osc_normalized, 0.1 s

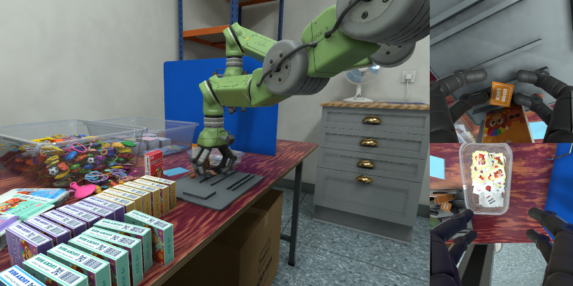R 551 -230 199, 0 1 -100, 1 -100 -1, 78, tips 18 -47 147, 18 47 147, -18 47 147, -18 -47 146. L 504 -25 11, 0 0 -100, 41 91 0, 36, tips 19 26 131, 18 -26 130, -18 -26 131, -18 26 131. Base. Camera 98 622 269, 52 -83 -20, -85 -53 1

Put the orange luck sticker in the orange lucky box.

[0.000, 0.000, 0.000, 0.000, 0.000, 0.000, -0.24, 0.000, 0.000, 0.000, 0.000, 0.000, 0.000, 0.000, 0.000, 0.000, 0.000, 0.000, 0.000, 0.000, 0.000, 0.000, 0.000, 0.000, 0.000, 0.52, 0.000, -0.036, 0.000, 0.000, 0.029, -0.002, 0.000, 0.030, -0.001, 0.000, -0.031, -0.001, 0.000, 0.000, 0.000]
